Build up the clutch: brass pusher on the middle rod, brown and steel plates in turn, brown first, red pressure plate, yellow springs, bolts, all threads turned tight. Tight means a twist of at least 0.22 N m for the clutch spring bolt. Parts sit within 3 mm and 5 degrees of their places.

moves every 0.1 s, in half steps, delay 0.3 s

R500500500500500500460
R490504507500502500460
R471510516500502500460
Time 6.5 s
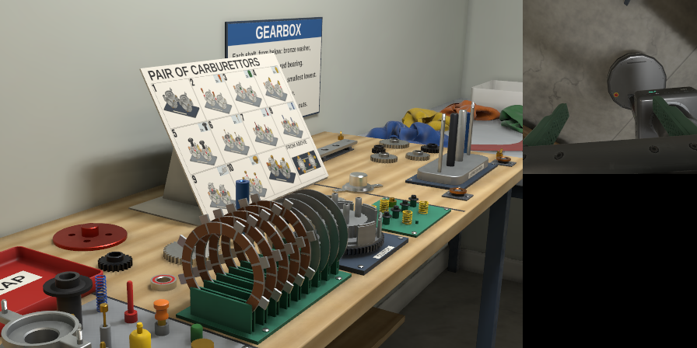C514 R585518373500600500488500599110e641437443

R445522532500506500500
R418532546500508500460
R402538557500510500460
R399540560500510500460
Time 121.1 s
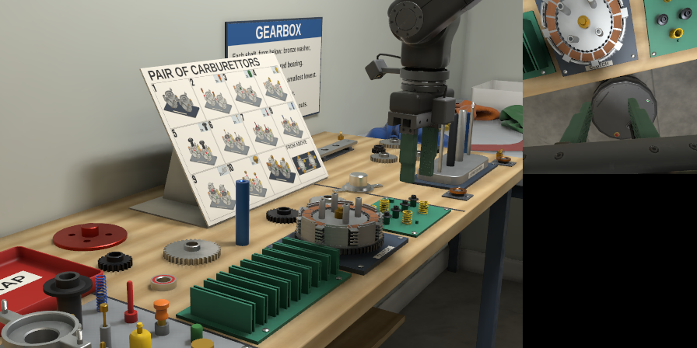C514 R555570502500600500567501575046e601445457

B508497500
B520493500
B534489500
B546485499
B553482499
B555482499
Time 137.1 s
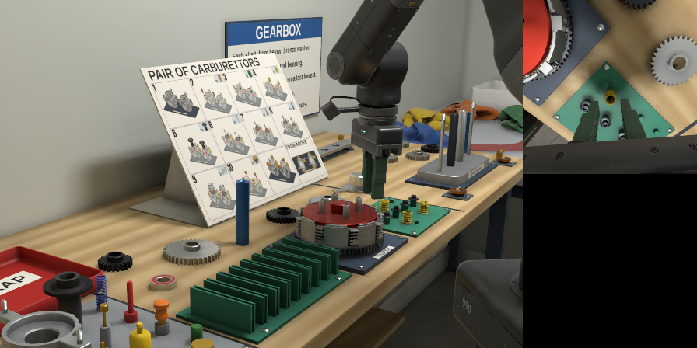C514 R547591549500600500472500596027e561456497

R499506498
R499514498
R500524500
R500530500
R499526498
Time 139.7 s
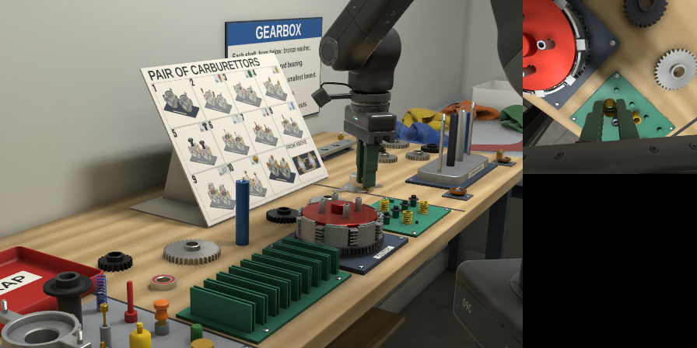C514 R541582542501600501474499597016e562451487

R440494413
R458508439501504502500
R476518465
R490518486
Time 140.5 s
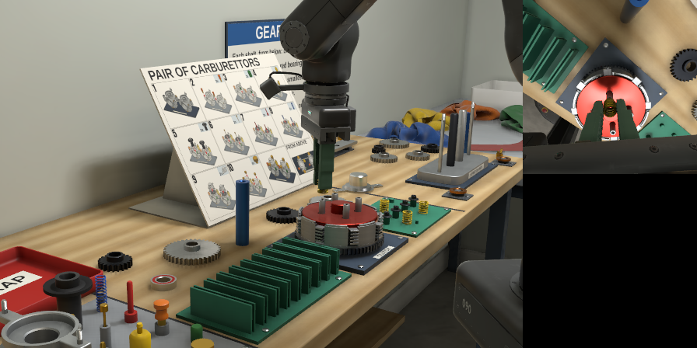C514 R521577514500600500481500598016e558446469

hold
R502500499
R502504499
R502510499
R502516499
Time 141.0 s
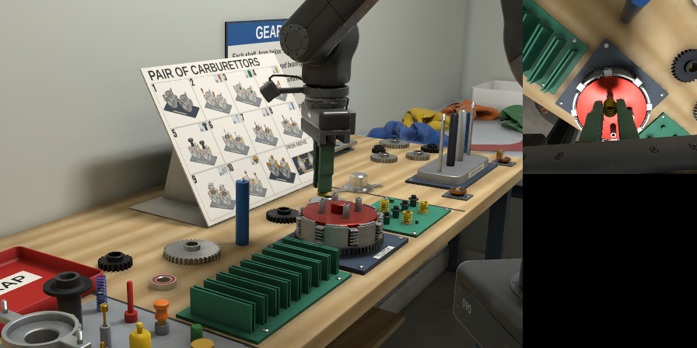C514 R521578514500600500481500598016e557446469

R501524498
R501526498
R499520498
R500514500500500500510
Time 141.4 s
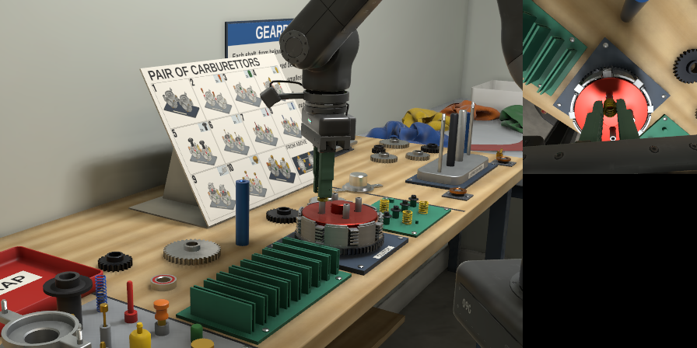C514 R521580514500600500481500598016e556447471

R501506498500500500509
R501500498
hold
hold
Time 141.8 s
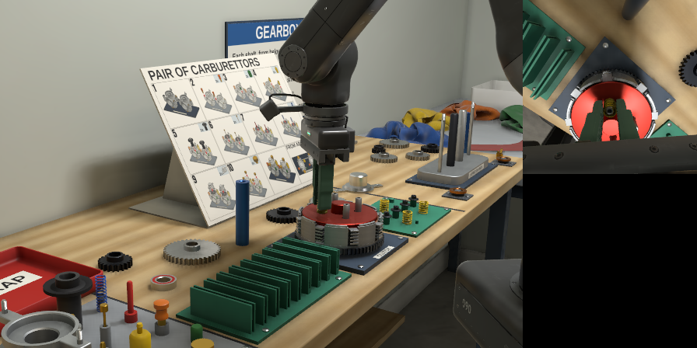C514 R521585514500600500481500598016e552449473

hold
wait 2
R502482499
R507466502500504500500
R530460518500518500500
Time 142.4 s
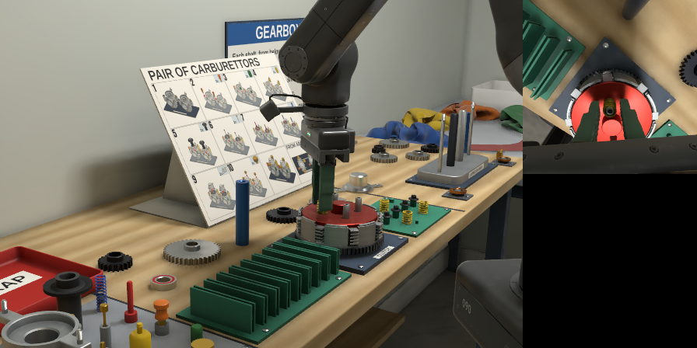C514 R521585514500600500481500598025e552449473

R559464539500536500500
R584478555500552500500
R597492564500560500500
R602504567500564500500
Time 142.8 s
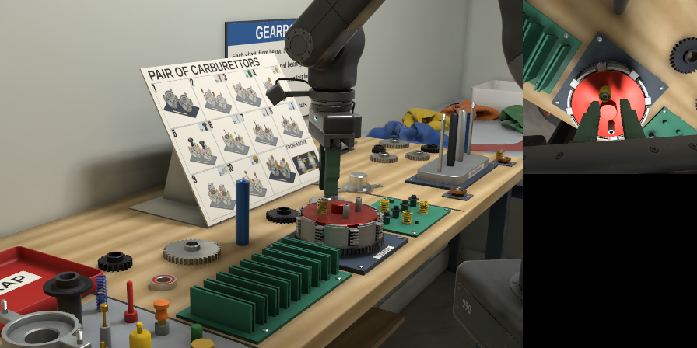C514 R525579517500600500490500599025e557447471

R600516567499566498500
R592538561501564498500
R580556554501560498500
R556558536502544499500
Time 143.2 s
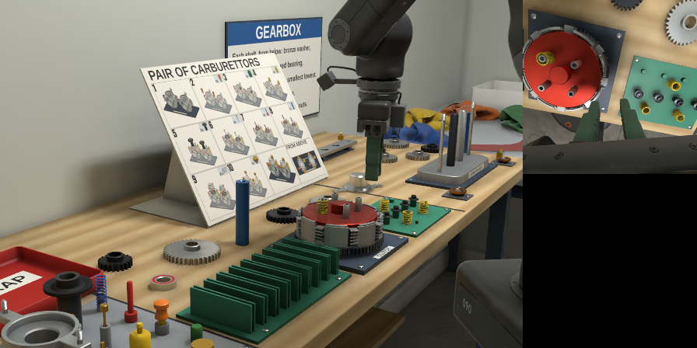C514 R546578531499600499535501594025e567446477

R530548518502526499500
R511530503
R502514499
hold
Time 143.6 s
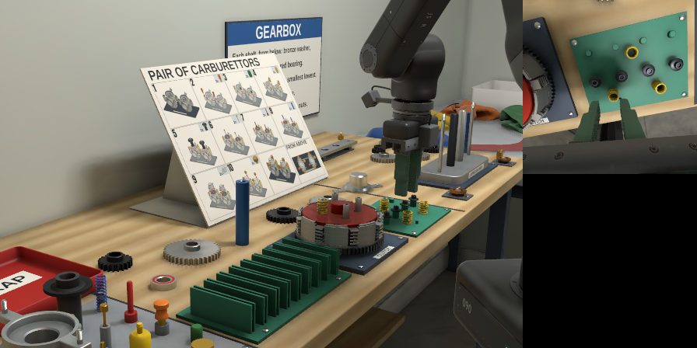C514 R561589541500600500567501574025e569451491

R499500498500500500500
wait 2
R500506500
R500514500
R499524498
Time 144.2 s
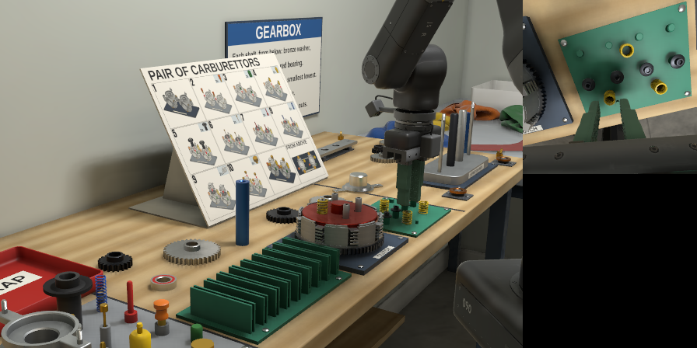C514 R562592541500600500569500572025e568453495

R499530496
R499526498
R501516498
R501506498
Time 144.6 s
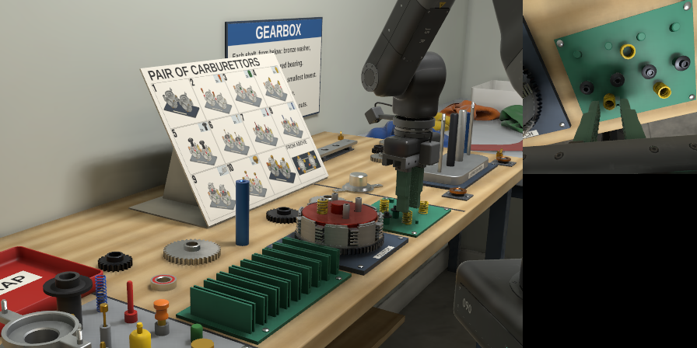C514 R561596541500600500569500572025e566455497

hold
hold
R499498498500500500484
hold
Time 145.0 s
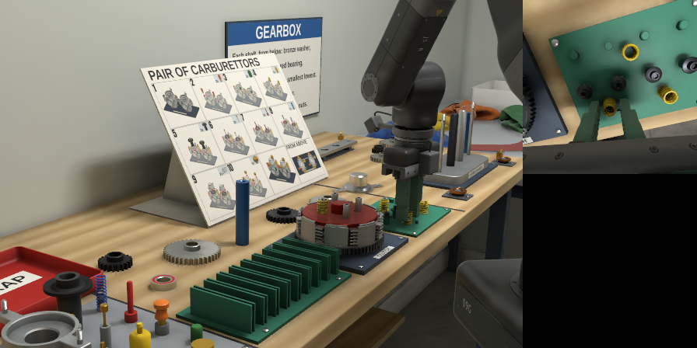C514 R561599541500600500569500572025e565457500

hold
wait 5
R499484498
R496464495500502500500
R482438480500512500500
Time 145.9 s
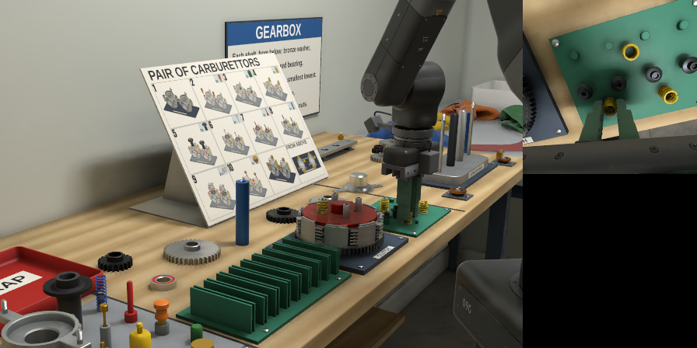C514 R561599541500600500569500572016e565457500

R466424462500524500500
R448426440500534500500
R433440426500540500500
R423456418500542500500
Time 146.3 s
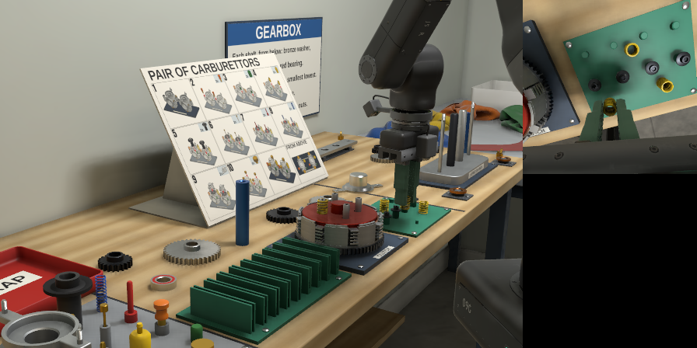C514 R559589539500600500574500568016e567453494

R419470413498542501500
R420480415498540501500
R427486421498538501500
R451500443499526502500
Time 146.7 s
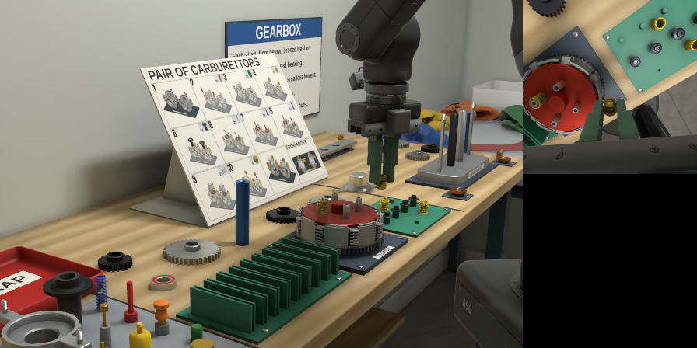C514 R544577523501600501590499543016e568445475

R472514468499514502500
R488516487
R496510495500502500500
hold
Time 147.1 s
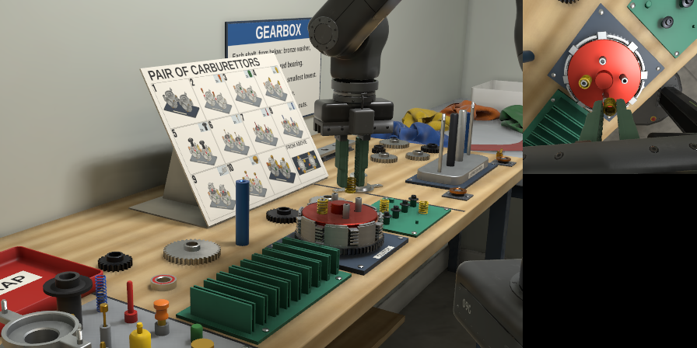C514 R531575509501600500598499522016e566443465

R502502499
hold
hold
hold
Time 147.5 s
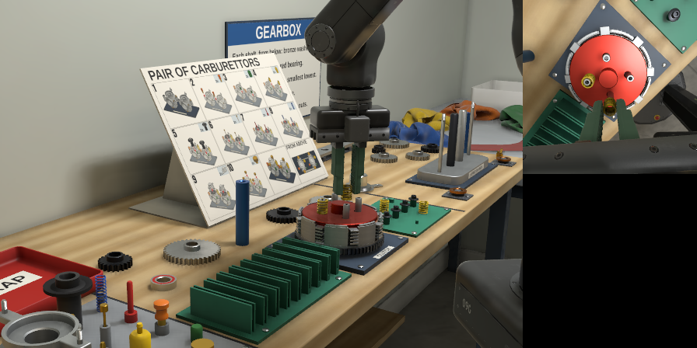C514 R530578508500600500598500519016e563444466

R502504499
R502512499
R501518498
R501524498
R501526498
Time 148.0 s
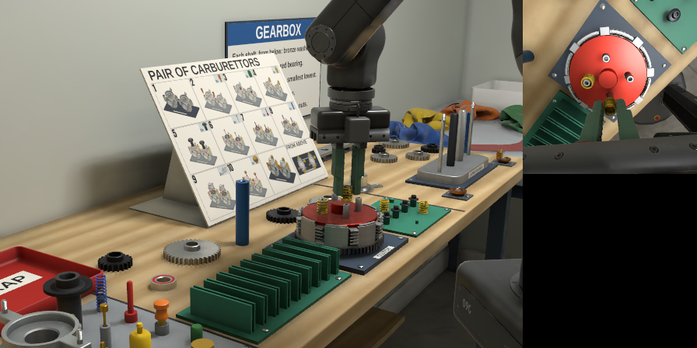C514 R530578508500600500598500519016e563444466

R502520499
R502514499500500500510
hold
hold
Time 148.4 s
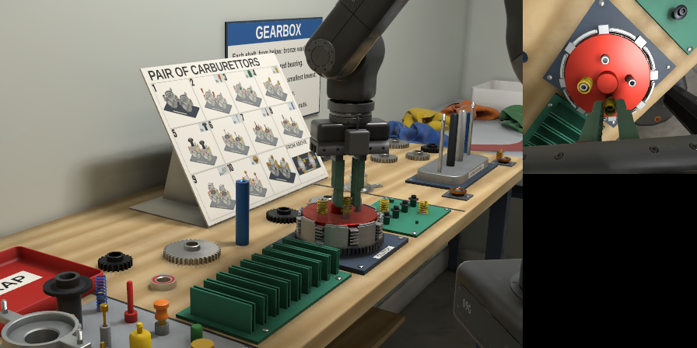C514 R530583508500600500598500519016e559446469

R499500498
hold
hold
hold
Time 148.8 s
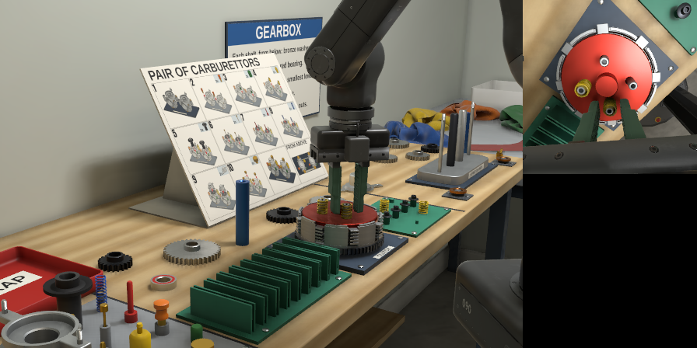C514 R530585508500600500598500519026e557447470

R502482499
R503466503500498500500
R515454525500494500500
R527450552500488500500
R540460580500482500500
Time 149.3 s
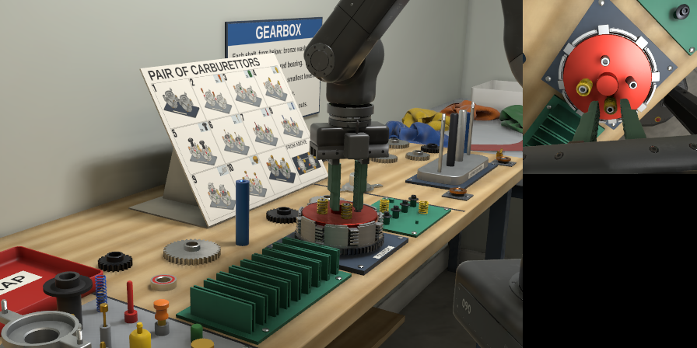C514 R530583508500600500598500520026e558446469

R549476598500478500500
R553490606502476499500
R553502606502476499500
R549518600502476499500
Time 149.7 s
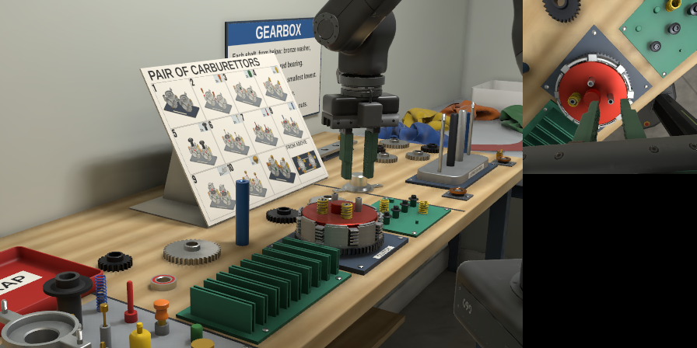C514 R535575519500600500596500528026e566444470

R547536593502476499500
R543556584502476499500
R537568571501478498500
R524564547501484498500
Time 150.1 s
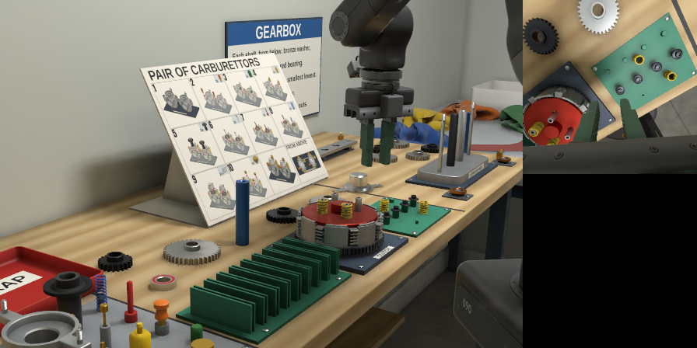C514 R547576544500600500589501547026e568448483

R511548524500490500500
R504528507
R502514499
hold
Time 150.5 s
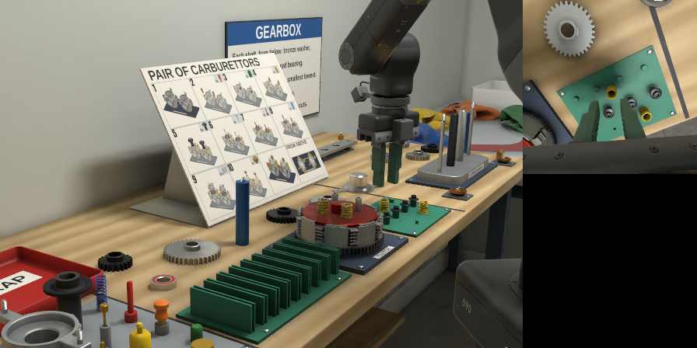C514 R554589558500600499581500559026e565457500

hold
hold
R500504500
R499512498
R499524498
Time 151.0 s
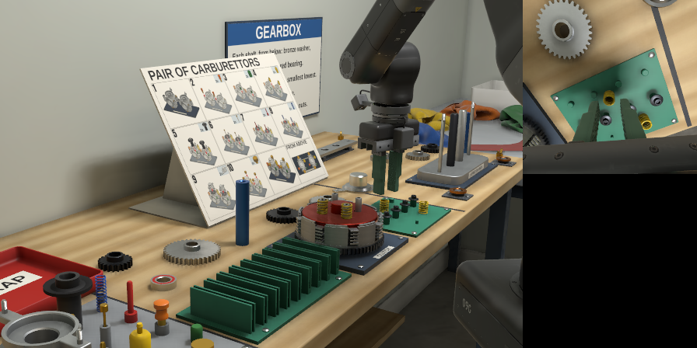C514 R554592558500600499580500559026e564459503

R499530498
R498524499
R499516498
hold
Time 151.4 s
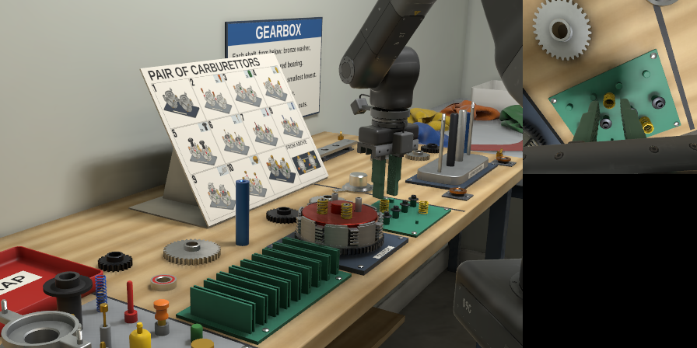C514 R554595558500600499581500559026e563461505

hold
R499498498502500499483
hold
hold
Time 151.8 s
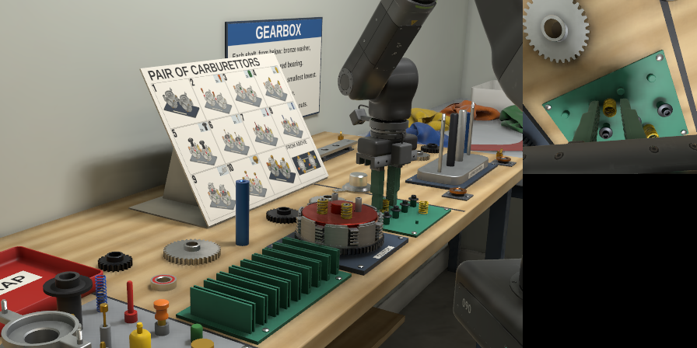C514 R554599558500600499581500559026e562463508

hold
hold
hold
hold
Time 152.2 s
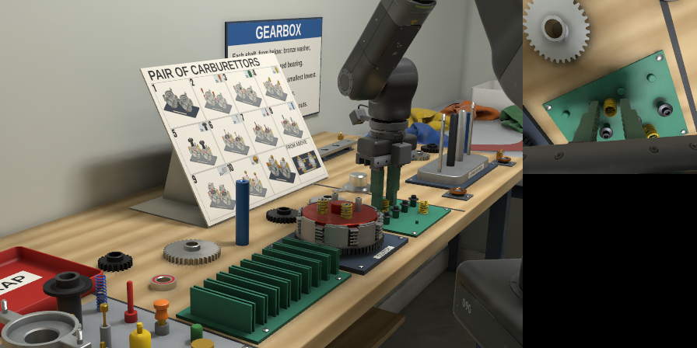C514 R554599558500600500581500559025e562463507

hold
R499484498
R498464494500502500500
R484438482500508500500
R466426462500516500500
R445438439500524500500
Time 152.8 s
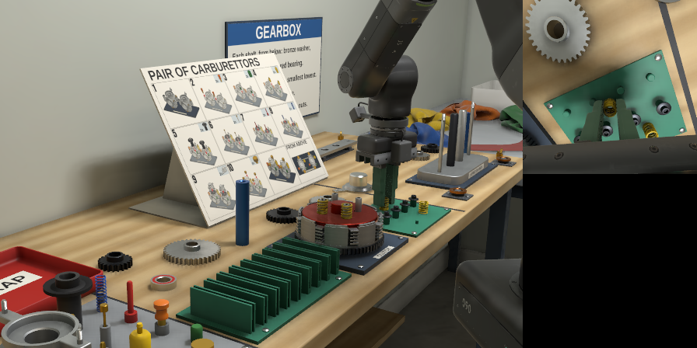C514 R554597558500600500581500559016e562462507

R431460420498530501500
R427470411498530501500
R429470406500530500500
R438468407501530502500
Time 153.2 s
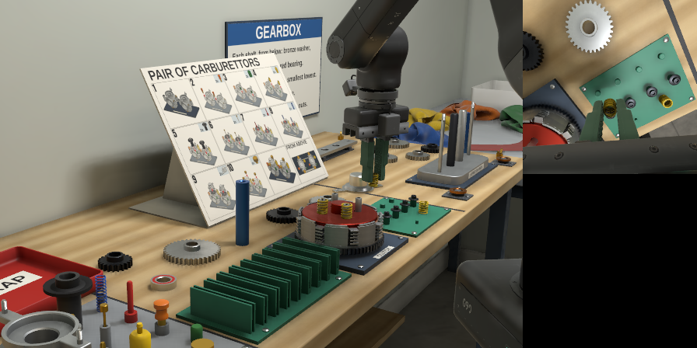C514 R545583548500600501588499547016e563454494

R451470416499526502500
R468488440498518501500
R482506468498510501500
R492510488
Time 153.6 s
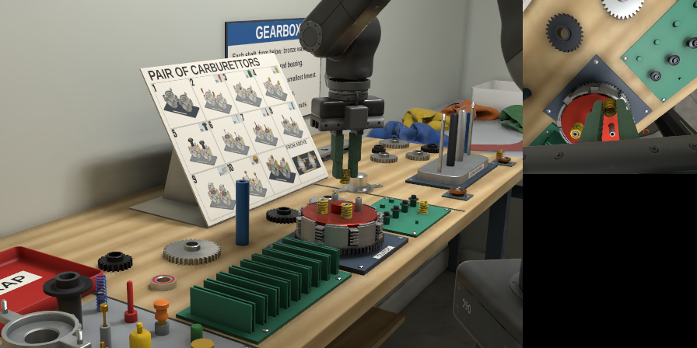C514 R531577529500600501597500526016e561448479

R498508494
hold
hold
hold
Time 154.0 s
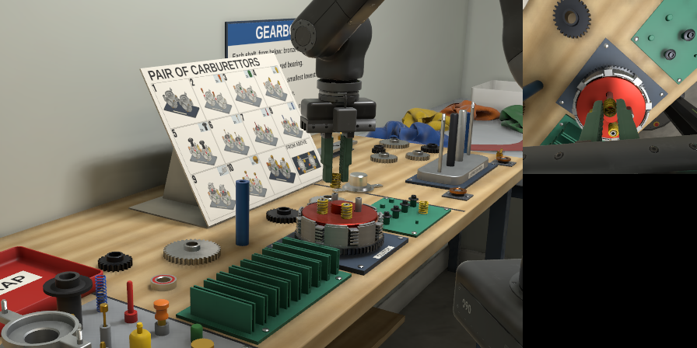C514 R527577523500600500598500520016e560447474

R502502499
R502506499
R501512498
R501518498
R501524498
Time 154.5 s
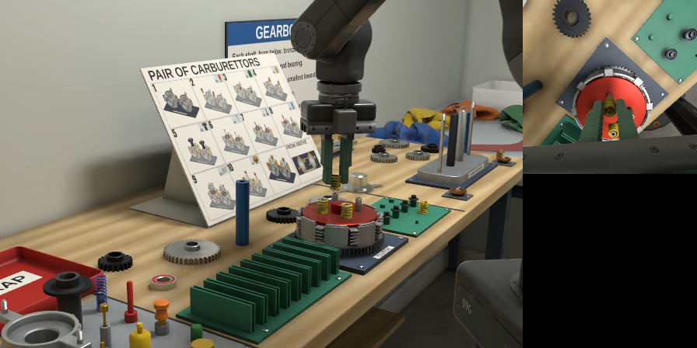C514 R527578523500600500598500520016e559447474

R499526498
R499520498
R499512498502500499510
R501506498
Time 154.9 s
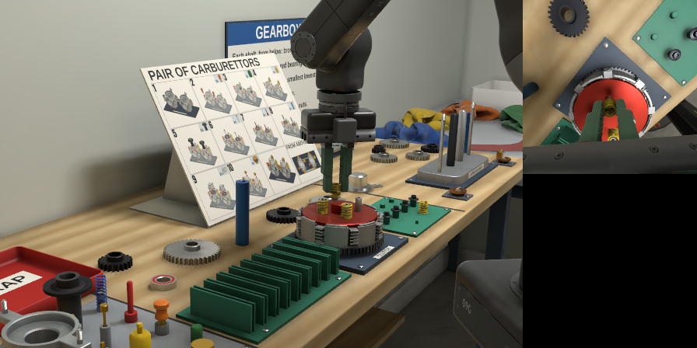C514 R527582523500600500598500520016e557449477

hold
hold
hold
hold
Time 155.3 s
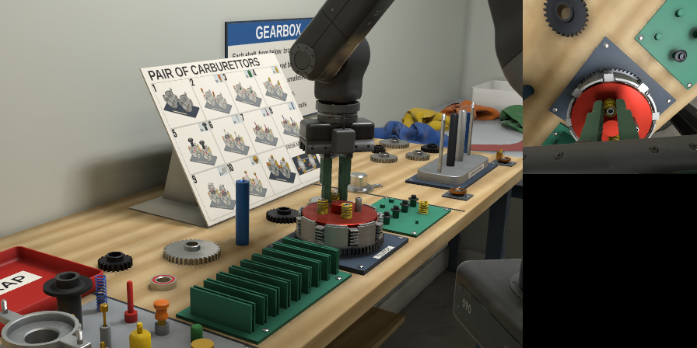C514 R527585522500600500598500520016e554450478

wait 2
R501484498
R504468501500496500500
R517464510500476500500
R531470522500450500500
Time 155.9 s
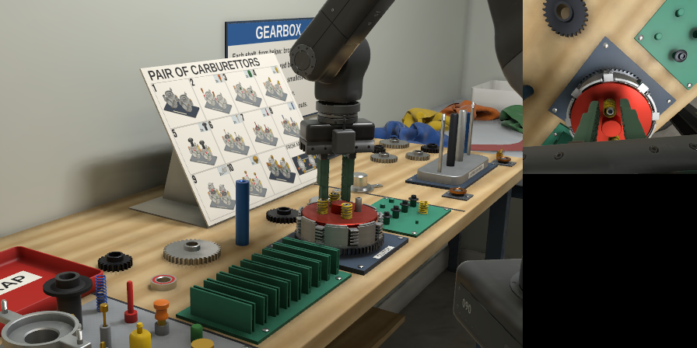C514 R527585522500600500598500520026e554450478

R545486533500426500500
R555498540500410500500
R560506543500402500500
R562506543500402500500
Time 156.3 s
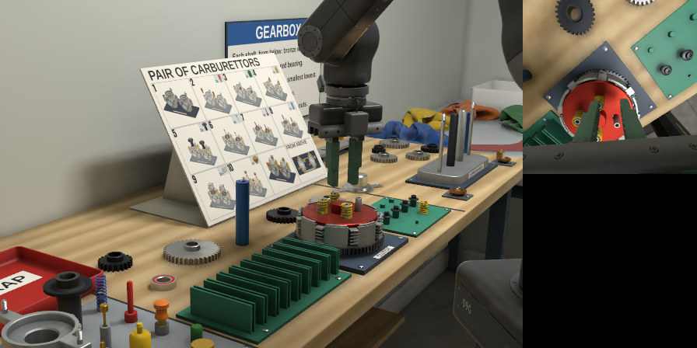C514 R530579525500600500593500538026e560448476

R565508544500406500500
R568512547502416499500
R576518555502434499500
R584524561502452499500
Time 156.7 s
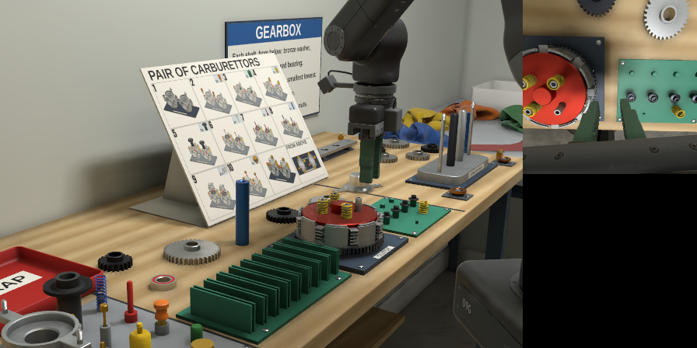C514 R545580536499600500538501592026e564448482

R587528563502462499500
R581530558501470498500
R558530542501480498500
R529528523500490500500
